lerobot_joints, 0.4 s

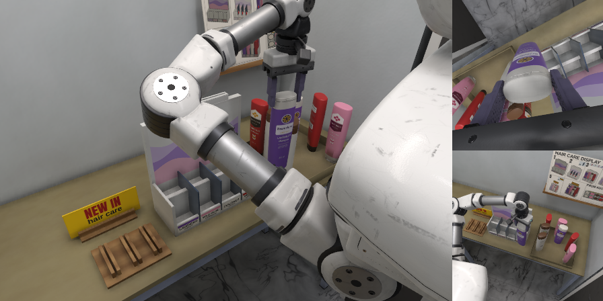R joints -18 113 67 104 61 104 111, 564 -279 359, 1 -1 -100, 43 90 -1, 62. Torso joints 688. Base. Camera 181 352 701, 56 -61 -57, -74 -68 0
{"j1.pos": -17.7, "j2.pos": 113.1, "j3.pos": 66.7, "j4.pos": 103.6, "j5.pos": 61.5, "j6.pos": 104.4, "j7.pos": 110.7, "grip.pos": 57, "t1.pos": 687.8, "forward.pos": 0.0, "left.pos": 0.0, "turn_left.pos": 0.0}

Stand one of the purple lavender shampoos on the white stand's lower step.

{"j1.pos": -31.3, "j2.pos": 111.7, "j3.pos": 66.0, "j4.pos": 103.1, "j5.pos": 62.3, "j6.pos": 105.8, "j7.pos": 117.7, "grip.pos": 51, "t1.pos": 687.5, "forward.pos": 0.0, "left.pos": 0.0, "turn_left.pos": 0.0}
